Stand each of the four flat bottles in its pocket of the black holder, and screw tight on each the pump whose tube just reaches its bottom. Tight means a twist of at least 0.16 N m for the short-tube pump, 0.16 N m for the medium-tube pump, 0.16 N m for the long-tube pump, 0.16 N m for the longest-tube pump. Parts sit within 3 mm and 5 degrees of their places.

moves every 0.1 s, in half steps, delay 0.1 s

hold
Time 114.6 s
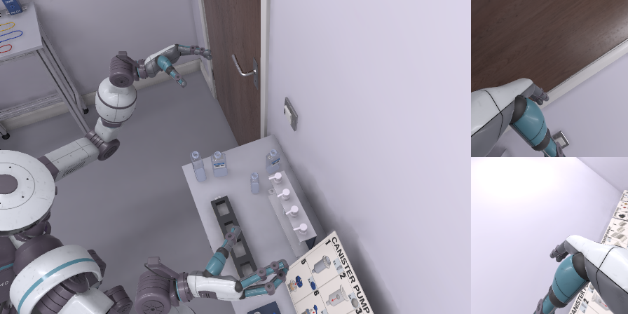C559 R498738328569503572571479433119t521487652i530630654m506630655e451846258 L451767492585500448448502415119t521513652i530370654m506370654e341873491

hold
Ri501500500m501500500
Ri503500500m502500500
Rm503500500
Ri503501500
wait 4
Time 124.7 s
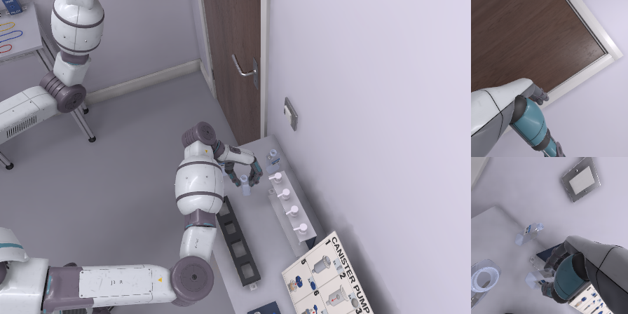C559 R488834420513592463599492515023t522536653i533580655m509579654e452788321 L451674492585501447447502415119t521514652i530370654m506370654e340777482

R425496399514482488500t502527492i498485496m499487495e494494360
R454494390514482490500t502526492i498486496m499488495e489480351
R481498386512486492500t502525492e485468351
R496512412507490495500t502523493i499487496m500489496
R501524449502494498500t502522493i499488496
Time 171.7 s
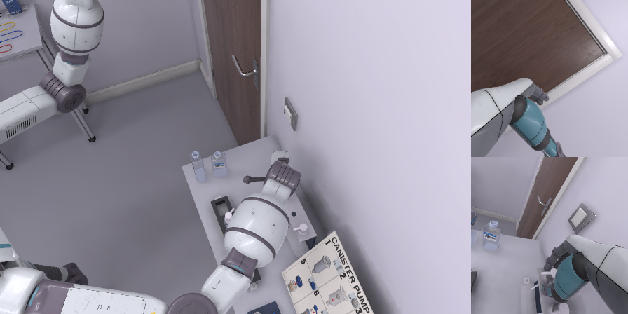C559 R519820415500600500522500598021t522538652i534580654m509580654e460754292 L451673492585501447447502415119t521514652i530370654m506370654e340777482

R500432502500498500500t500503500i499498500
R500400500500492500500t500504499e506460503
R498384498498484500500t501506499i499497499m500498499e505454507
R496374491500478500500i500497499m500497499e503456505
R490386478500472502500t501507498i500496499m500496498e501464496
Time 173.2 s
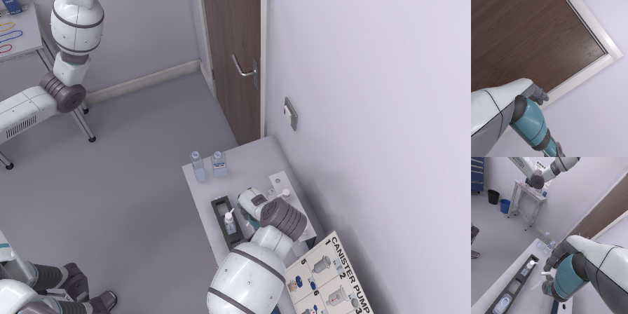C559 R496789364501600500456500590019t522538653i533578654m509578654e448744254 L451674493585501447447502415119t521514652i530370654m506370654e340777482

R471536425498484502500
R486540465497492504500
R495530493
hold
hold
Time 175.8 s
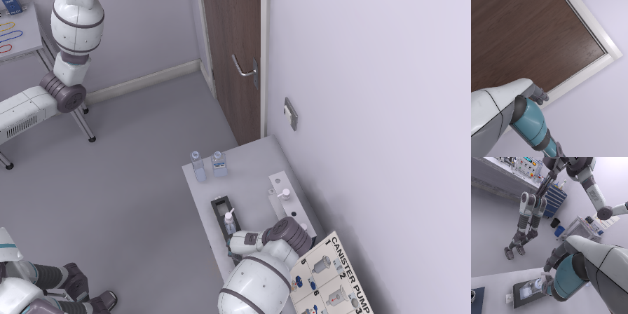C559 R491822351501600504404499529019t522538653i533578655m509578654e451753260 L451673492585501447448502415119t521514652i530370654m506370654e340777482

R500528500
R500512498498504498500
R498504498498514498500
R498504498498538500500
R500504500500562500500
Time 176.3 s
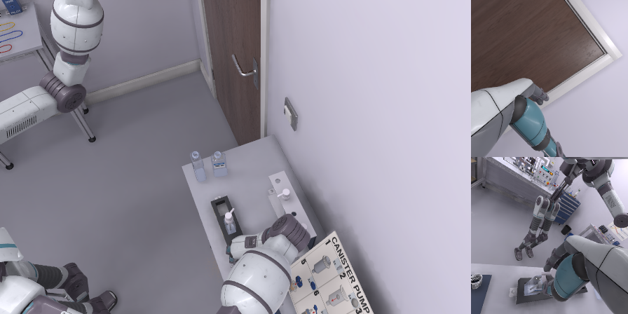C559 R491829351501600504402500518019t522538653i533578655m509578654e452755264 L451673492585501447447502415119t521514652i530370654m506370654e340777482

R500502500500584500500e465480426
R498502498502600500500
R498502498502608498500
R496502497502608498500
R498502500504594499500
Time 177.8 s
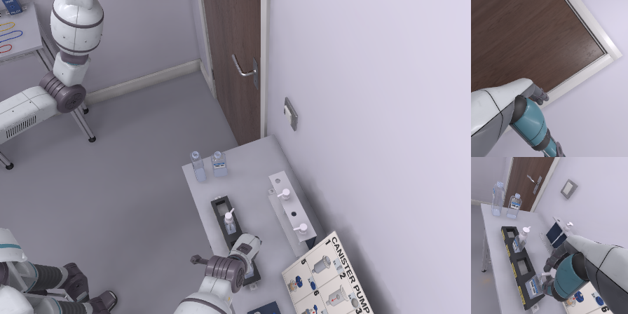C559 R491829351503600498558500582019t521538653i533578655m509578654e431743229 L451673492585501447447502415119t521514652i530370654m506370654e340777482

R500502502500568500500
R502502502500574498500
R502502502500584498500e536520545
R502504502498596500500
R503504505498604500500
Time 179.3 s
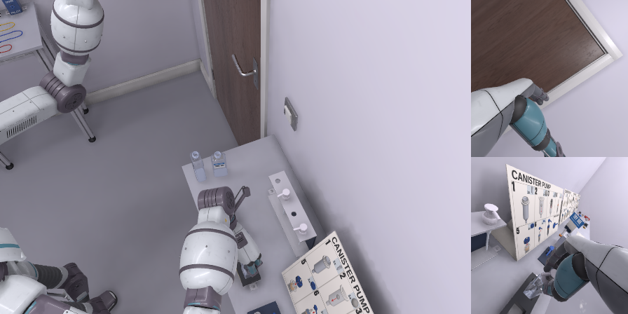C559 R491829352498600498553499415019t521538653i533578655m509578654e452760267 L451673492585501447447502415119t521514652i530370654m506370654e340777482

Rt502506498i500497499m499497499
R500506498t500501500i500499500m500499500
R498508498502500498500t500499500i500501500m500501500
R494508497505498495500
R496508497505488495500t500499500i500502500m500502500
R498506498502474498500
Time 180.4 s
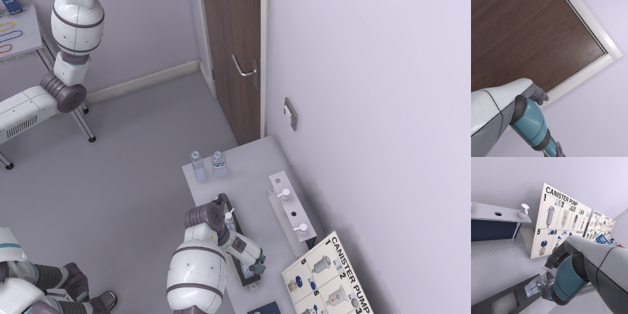C559 R490831351500600499590500456038t521528653i533587655m509587654e446755252 L451673492585501447447502415119t521514652i530370654m506370654e340777482

R501498496504390499500t500493500m500507500
R502498498504402499500
R504498499506416501500
R502500500506424503500
R502498498504432501500
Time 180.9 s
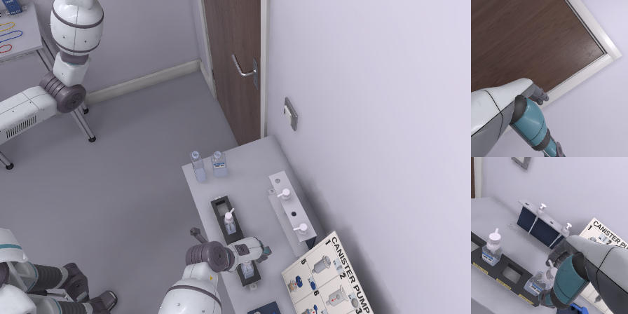C559 R491831350501600498589500546058t521519653i533597655m509597654e433746232 L451673492585501447447502415119t521514652i530370654m506370654e340777482

R504498501504438501500
R504498499504444501500
R504498501504446501500
R504500501502446502500
R504500503502444502500
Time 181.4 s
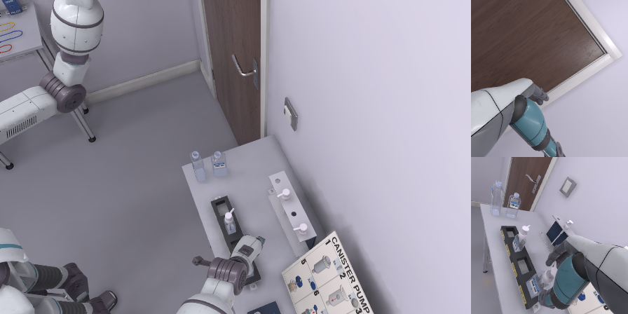C559 R491830350501600499550500586058t521519653i533597655m509597654e431744229 L451673492585501447447502415119t521514652i530370654m506370654e340777482

R502500502502444502500
R502498500502444502500e520508524
R502500502500438502500
R503498505502428502500
R501502504500422502500
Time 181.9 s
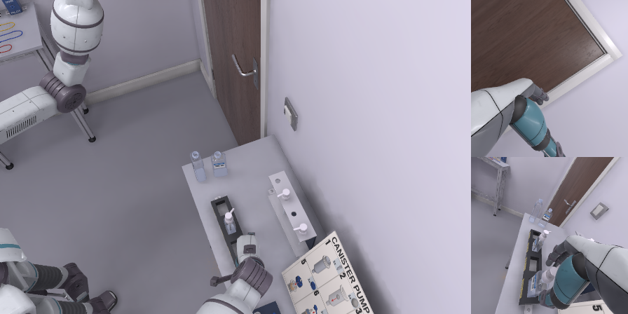C559 R492830350502600500500500600058t521519653i533597655m509597654e435746234 L451673492585501447447503415119t521514652i530370654m506370654e340777482

R501500504500410502500e546524568
R501500504498396502500
R501498504498388502500
R499500506498384502500e555528608
R497500506496384501500
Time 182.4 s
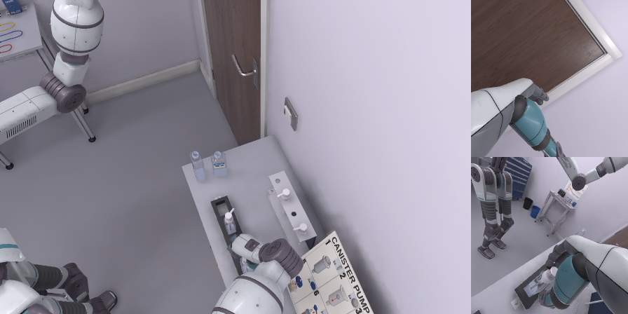C559 R492831351502600501424501565058t521519653i533597655m509597654e447753253 L451673492585501448448502415119t521514652i530370654m506370654e340777482

R497498504496386501500
R499498504496404501500e530506579
R499498504494424499500
R498498502494448499500
R498498500496470499500
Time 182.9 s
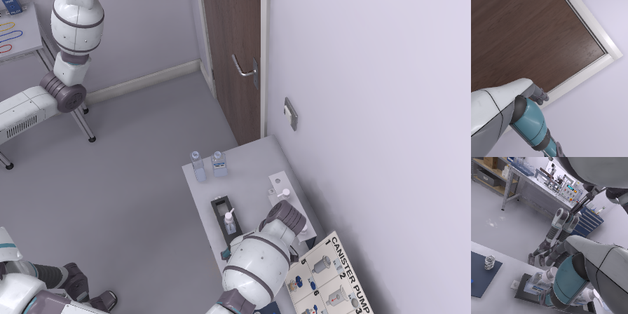C559 R491831352501600502402501478058t521519653i533597655m509597654e455756273 L451673492585501447447502415119t521514652i530370654m506370654e340777482

R500500500498486500500
hold
hold
hold
hold
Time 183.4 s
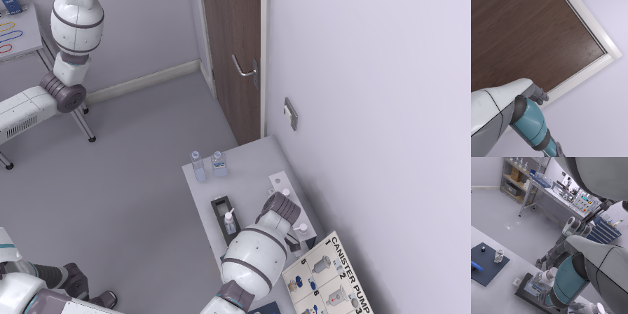C559 R491830352501600500407501465058t521519653i533597655m509597654e456756276 L451673492585501447447502415119t521514652i530370654m506370654e340777482

hold
R498498498
hold
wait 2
R498502500t500504500i500497500m500497500
Rt500508500i500494500m500494500
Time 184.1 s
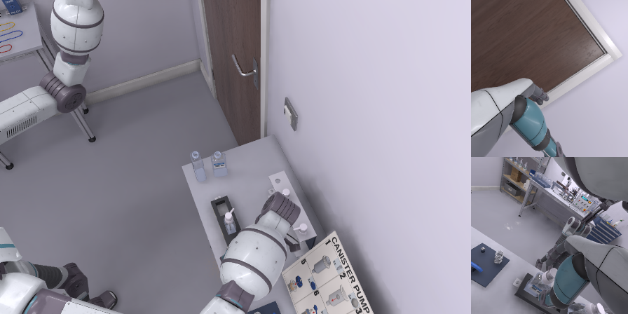C559 R491830352501600500406501465058t521519653i533597655m509597654e456756275 L451673492585501447447502415119t521514652i530370654m506370654e340777482

Rt500511500i500490500m500491500
Rt500511500i500489500m500490500
Rt500510500i500489500m500489500
Rt500510500i500489500m500489500
Rt500505500i500494500m500495500
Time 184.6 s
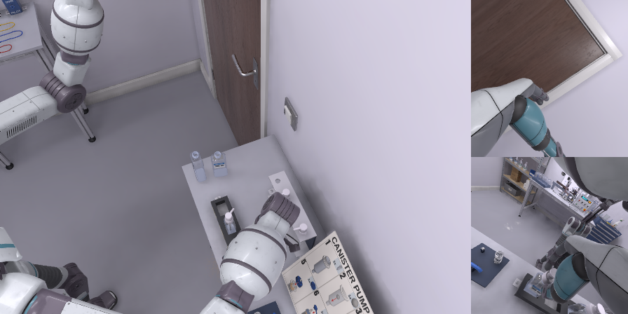C559 R490830352501600500406501465029t521534653i533582655m509583654e456756275 L451673492585501447447502415119t521514652i530370654m506370654e340777482

Rt500503500i500495500m500495500
R500502500500506500500t501505498i500496499m500498499
R500502500500518500500t502518495i499490497m499492497
R500500500500542500500t503528490i498486495m499489495
R502500498500566500500t503524492i498488496m499490496
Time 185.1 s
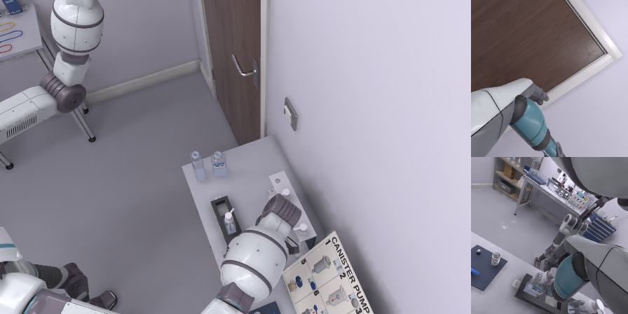C559 R490831352501600500404501474018t521538653i534577655m509577654e456757275 L451673492585501447447502415119t521514652i530370654m506370654e340777482

R502500498500586500500t503520493e480490443
R503500496502600498500t504521493i498487496
R503500496502606498500t504519494i498488496
R501500496504608501500m500491497
R501500496504608499500t504518495i497489497m500492497
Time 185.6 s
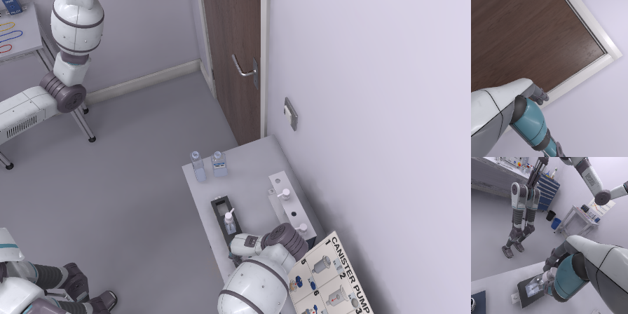C559 R491831351501600498416502555017t520539652i535577655m508576654e450755259 L451673492585501447447502415119t521514652i530370654m506370654e340777482

R501500496504606499500t504517495i497490497e447462405
R499498496504598499500i498490497m500493497
R499498496504590499500t504516495m500494498
R498500498505580497500t503516496
R498500498503568496500i498490497
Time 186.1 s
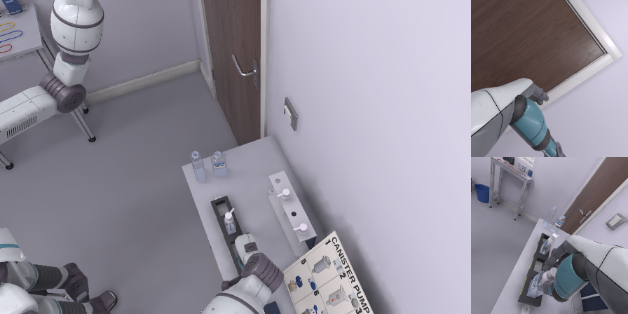C559 R491831351500600499490501599018t521538653i534577655m509576654e438747238 L451673492585501447447502415119t521514652i530370654m506370654e340778482

R498500498502560498500t503515496
R498500500502558498500i498491497
R498500500500556498500t503514496m500495498
R496500499500554498500
R498500500500554498500
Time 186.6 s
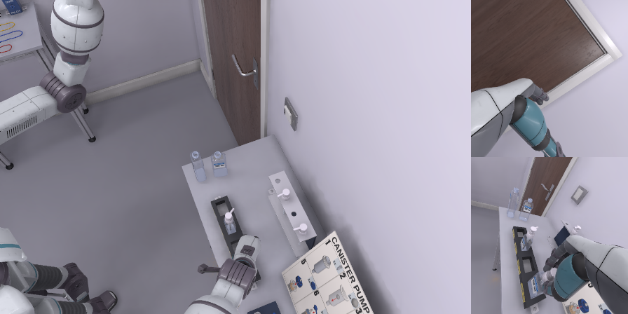C559 R491831350500600500543500590018t521538653i534577655m509576654e432744230 L451673492585501447447502415119t521514652i530370654m506370654e340777482

R498500500500556498500t504514496
R498500500500560498500
R498500500500564498500
R498500500498566498500
R498500502498574498500
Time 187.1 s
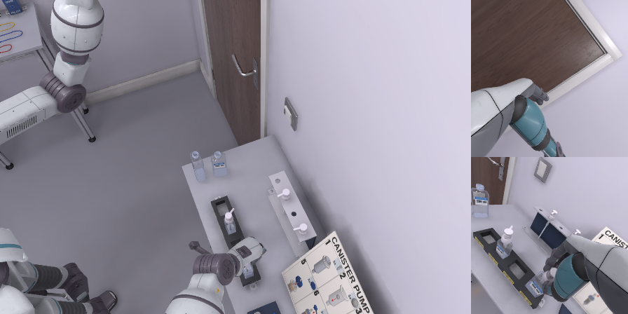C559 R490831350500600501583499555018t521538653i534577655m509576654e431744230 L451673492585501447447502415119t521514652i530370654m506370654e340777482

R498500502498588500500e539524550
R497502504498598500500
R499500504496602499500
R497502504496606499500
R499502504496608499500t503515495e556542602
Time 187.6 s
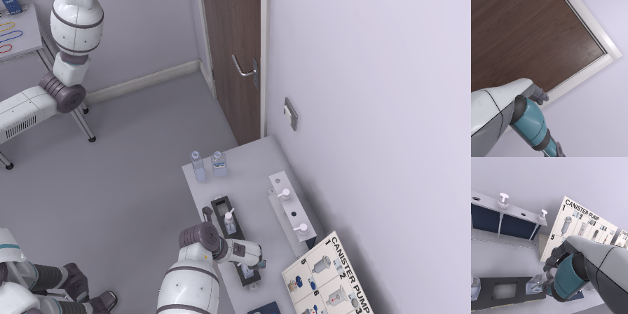C559 R490831350500600502597500475018t522538653i534577655m509576654e441751243 L451673492585501447447502415119t521514652i530370654m506370654e340777482

R499502504496606501500
R499500504496606501500
R497502504496594501500t503517495i498489497m500494498e533528586
R499500504496572501500t503519495m500493498e529496564
R500500502496544501500t504520494i498488496e521480543
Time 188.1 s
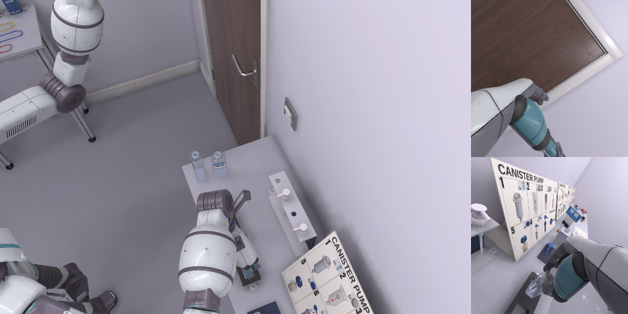C559 R490831351502600502539501408018t522538653i534577655m509576654e452760265 L451673492585501448448502415119t521514652i530370654m506370654e340777482

R500500500496520501500
Rt503518495
R500500500500500502500t503512497i498492498m500496499
Rt503511497m500497499
R500500500t501506499i499496499m500498499
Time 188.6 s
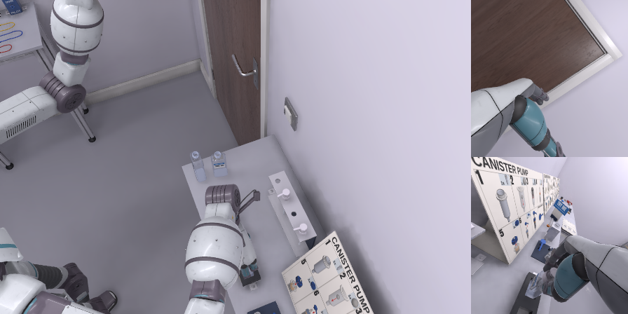C559 R490831351501600500526500404018t522538653i534577655m509576654e454758271 L451673492585501447447502415119t521514652i530370654m506370654e340777482

Rt500501500i500499500m500499500
R500498500t499500500i500500499m500501500
R500498500500498500500t500500499i500501500
R500500500500492500500m500501500
R500500500500484500500t500499500i500501500m500501500
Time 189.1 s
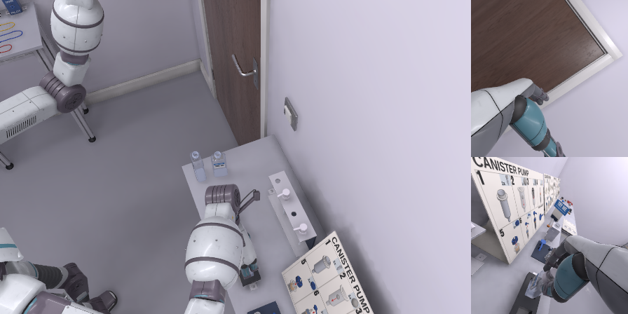C559 R490831351501600500528500404022t521536653i534579655m509578654e454758271 L451673492585501447447502415119t521514652i530370654m506370654e340777482

R498500500500472500500t500496500i500505500m500506500
R498500500500462500500t500491500i500510499m500511499
R498500498500456500500t500489500i499512500m500512500
R501500496500454500500t500488500i499511500m500511500e489480463
R500500498502438500500t500490500i500509500m500510500
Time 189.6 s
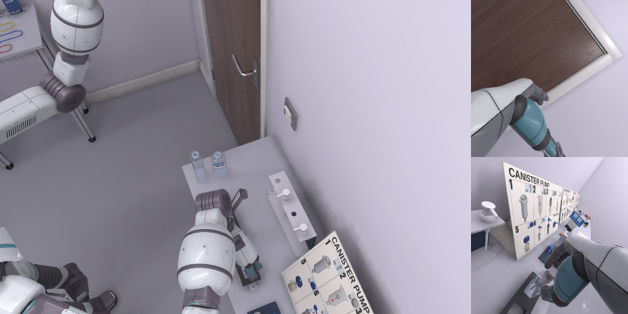C559 R490831351501600500556499417043t521526653i534590655m509589654e453756266 L451673492585501447447502415119t521514652i530370654m506370654e340777482

R500500498502416500500t500494500i500506500m500506500
R501498496502400498500
R499498496502394498500
R499498496502392500500
R501500496502394500500
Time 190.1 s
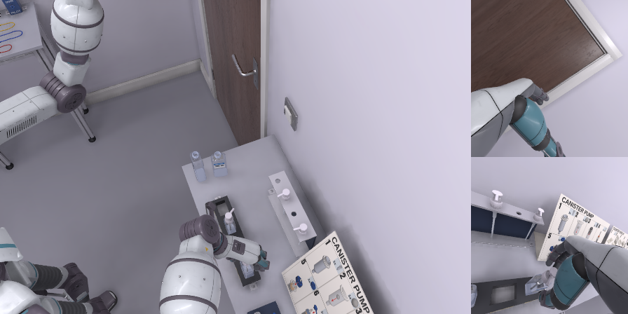C559 R490831351501600499599499485058t521519653i534597655m509597654e444750247 L451673492585501447447502415119t521514652i530370654m506370654e340777482

R502500498504402501500
R504498499506416501500
R504498499506426501500
R502500498504432501500
R502500498504438501500
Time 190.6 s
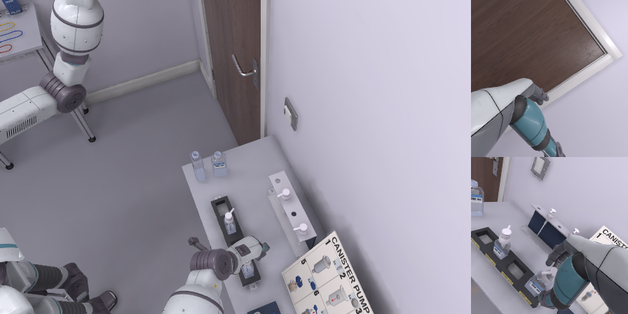C559 R490831350501600499579500561058t521519653i534597655m509597654e432744231 L451673492585501447447502415119t521514652i530370654m506370654e340777482

R504500499504444503500
R504500501502446502500
R504500503502446502500
R502500502502446502500
R502500500502446502500
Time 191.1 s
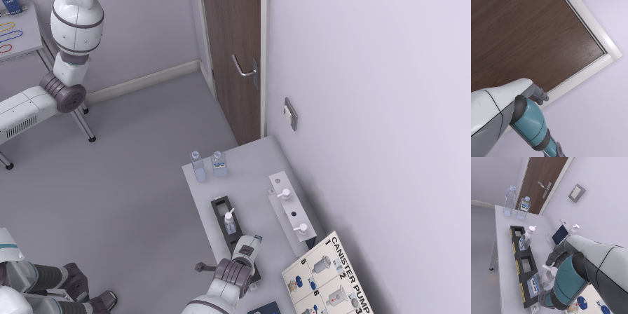C559 R491831350502600499538500593058t521519653i534597655m509597654e431743230 L451673492585501447447502415119t521514652i530370654m506370654e340777482

R502500500502446502500e518504522
R504500503500440502500
R503498505500432502500
R500502502499428504500
R501502504500418502500e545516561
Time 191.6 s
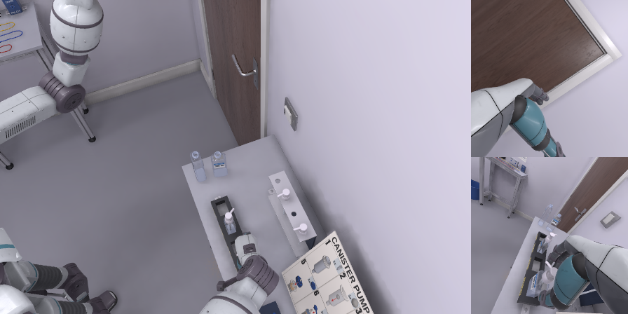C559 R491831350502600500483500599058t521519653i534597655m509597654e436745236 L451673492585501448448502415119t521514652i530370654m506370654e340777481

R501500504498404502500
R501500504498394502500
R499498506497392504500e554520602
R497500506495392503500
R497498506494392501500
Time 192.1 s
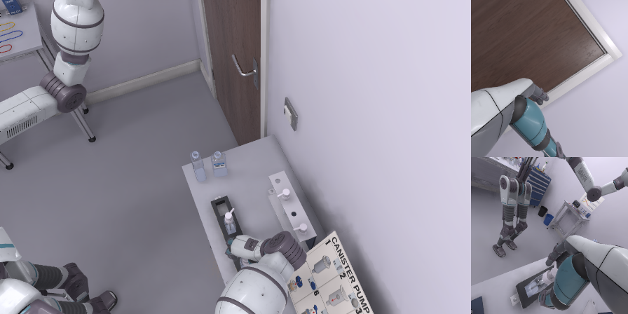C559 R491831351502600502412501547058t521519653i534597655m509597654e449750255 L451673492585501447447502415119t521514652i530370654m506370654e340777482

R495502503494392501500e536506590
R497500504496394501500
R500498502496406499500
R498500502494424499500
R498500502494448499500e509494528
